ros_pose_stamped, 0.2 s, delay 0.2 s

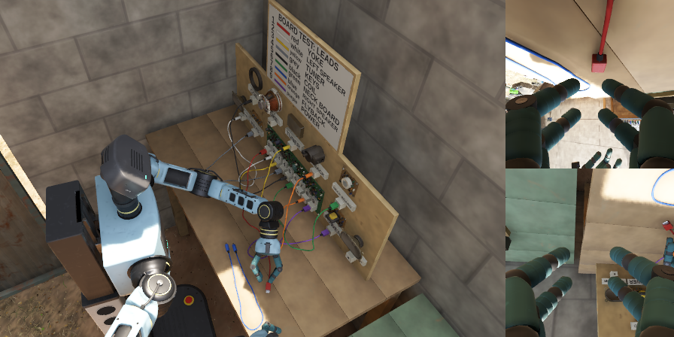R 356 -418 175, 59 19 -78, -31 95 0, 40, tips 18 -28 131, 19 28 131, -19 28 131, -19 -28 131. L 407 -166 58, -29 -67 -68, 92 -40 -1, 21, tips 18 20 131, 19 -17 130, -19 -17 130, -19 17 130. Base. Camera 169 -757 1318, 21 63 -75, 95 -31 0
right_pose: {position: {x: 0.3562, y: -0.4177, z: 0.1745}, orientation: {x: -0.148, y: 0.933, z: 0.052, w: 0.324}}
right_gripper: {position: 0.0398}
right_thumb: {thumb_x: 0.0184, thumb_y: -0.0277, thumb_z: 0.1309}
right_index: {index_x: 0.0186, index_y: 0.0283, index_z: 0.1309}
right_middle: {middle_x: -0.0186, middle_y: 0.0284, middle_z: 0.1308}
right_ring: {ring_x: -0.0186, ring_y: -0.0283, ring_z: 0.1314}
left_pose: {position: {x: 0.4066, y: -0.1663, z: 0.0582}, orientation: {x: 0.767, y: 0.504, z: -0.334, w: 0.215}}
left_gripper: {position: 0.0212}
left_thumb: {thumb_x: 0.0181, thumb_y: 0.0199, thumb_z: 0.1310}
left_index: {index_x: 0.0186, index_y: -0.0175, index_z: 0.1303}
left_middle: {middle_x: -0.0186, middle_y: -0.0174, middle_z: 0.1300}
left_ring: {ring_x: -0.0186, ring_y: 0.0174, ring_z: 0.1302}
base: {forward: 0.0000, left: 0.0000, turn_left: 0.000}

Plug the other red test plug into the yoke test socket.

right_pose: {position: {x: 0.3563, y: -0.4178, z: 0.1744}, orientation: {x: -0.148, y: 0.933, z: 0.052, w: 0.324}}
right_index: {index_x: 0.0186, index_y: 0.0286, index_z: 0.1310}
right_middle: {middle_x: -0.0186, middle_y: 0.0283, middle_z: 0.1308}
right_ring: {ring_x: -0.0186, ring_y: -0.0289, ring_z: 0.1315}
left_pose: {position: {x: 0.4146, y: -0.1727, z: 0.0298}, orientation: {x: 0.738, y: 0.486, z: -0.390, w: 0.258}}
left_gripper: {position: 0.0262}
left_thumb: {thumb_x: 0.0181, thumb_y: 0.0215, thumb_z: 0.1315}
left_index: {index_x: 0.0186, index_y: -0.0210, index_z: 0.1312}
left_middle: {middle_x: -0.0186, middle_y: -0.0209, middle_z: 0.1310}
left_ring: {ring_x: -0.0186, ring_y: 0.0209, ring_z: 0.1312}
